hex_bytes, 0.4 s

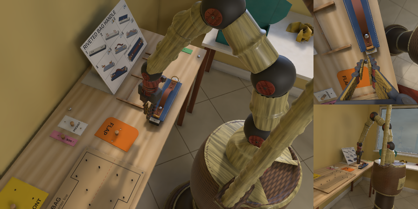R 33 1076 731, -1 100 0, 78 1 -62, 12. Base. Camera 1172, 5 81 58, 100 -7 0

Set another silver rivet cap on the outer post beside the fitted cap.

A1A87A87F7F47F88F1F26800800800
